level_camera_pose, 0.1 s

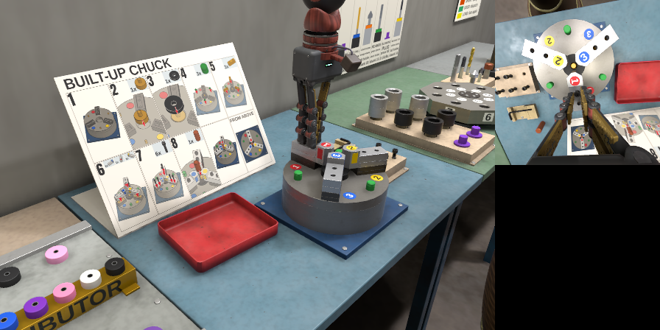R 135 356 802, 0 100 0, -79 0 -62, 14. Camera 507, 0 47 88, 100 -1 0
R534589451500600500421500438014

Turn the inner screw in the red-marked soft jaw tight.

R534589450500600500430500429009
